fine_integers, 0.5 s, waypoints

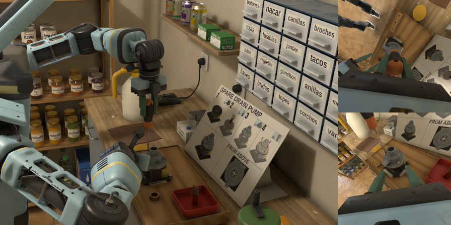R 420 -78 152, 54 65 -53, 77 -64 1, 56. L 473 38 271, -1 0 -100, 95 30 -1, 32. Base. Camera 79 -1225 877, 32 85 -42, 94 -33 3
41997,-7800,15181,-22056,-10486,-12295,5584,47273,3838,27058,-18525,-25341,123,3229,0,0,0

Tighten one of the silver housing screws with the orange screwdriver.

42005,-7819,15169,-22059,-10482,-12286,5584,46982,3520,26959,-1806,-31254,-42,0,17,-19,3
